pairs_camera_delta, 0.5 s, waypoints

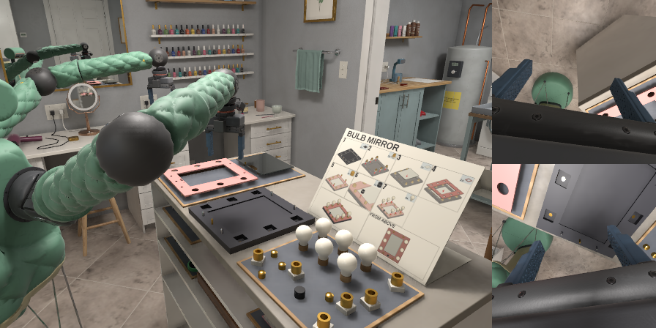R -63 -33 1072, 1 94 35, 94 11 -32, 89. L -401 -294 1683, 1 94 35, 94 11 -32, 110. Base. Camera 552, -2 -94 -35

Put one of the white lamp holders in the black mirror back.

R: position x=+43 y=+94 z=-96 rotation rx=-0.3 ry=-0.4 rz=-0.5 grip=-23 | L: position x=+0 y=+0 z=+1 rotation rx=-0.1 ry=+0.0 rz=+0.0 | base forward=+0 left=+0 turn_left=+0.0
